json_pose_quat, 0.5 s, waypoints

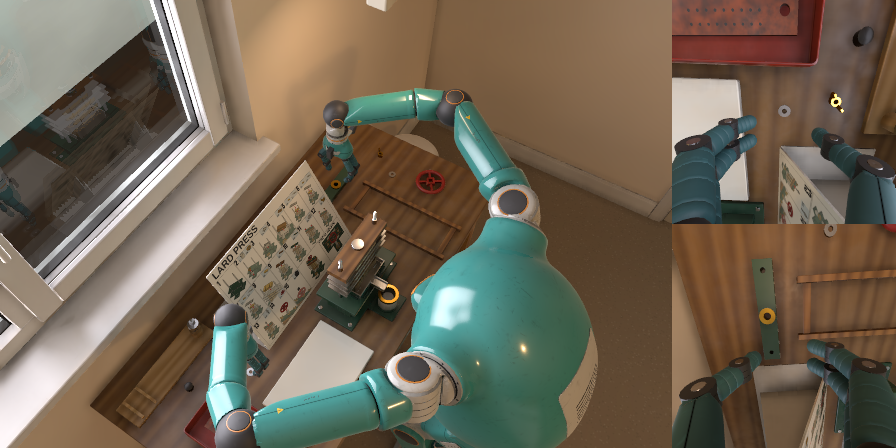R 588 -294 144, -1 0 -100, -100 0 1, 50, tips 0 -34 146, 12 33 147, -12 33 147. L 481 295 91, -1 1 -100, 100 -1 -1, 60, tips 0 39 145, 12 -38 146, -12 -38 147. Base. Camera -7 602 1511, 31 -45 -84, -84 -55 -1
{"right": {"position": [0.588, -0.294, 0.144], "rotation": [0.004, 0.709, -0.706, -0.004], "gripper": 0.050, "thumb": [0.000, -0.034, 0.146], "index": [0.012, 0.033, 0.147], "middle": [-0.012, 0.033, 0.147]}, "left": {"position": [0.481, 0.295, 0.091], "rotation": [0.006, -0.710, -0.704, -0.001], "gripper": 0.060, "thumb": [0.000, 0.039, 0.145], "index": [0.012, -0.038, 0.146], "middle": [-0.012, -0.038, 0.147]}, "base": [0.000, 0.000, 0.000]}

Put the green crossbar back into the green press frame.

{"right": {"position": [0.618, -0.324, 0.051], "rotation": [0.000, 0.712, -0.702, -0.003]}, "left": {"thumb": [0.000, 0.040, 0.145]}}
